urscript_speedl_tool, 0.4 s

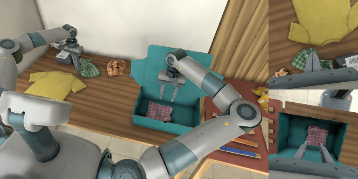R 201 703 652, 0 100 1, -97 0 24, 51. L -365 769 988, 0 100 0, -92 0 40, 1. Base. Camera 840, 2 70 71, 100 -3 0

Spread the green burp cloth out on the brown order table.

speedl(in_tool([0.004, 0.014, -0.007, -0.02, 0.02, 0.11]), a=5) # right
rq_move(148) # right
speedl(in_tool([-0.001, -0.011, -0.028, 0.00, -0.02, 0.11]), a=5) # left
rq_move(255) # left
set_base([0.000, 0.000, 0.000])
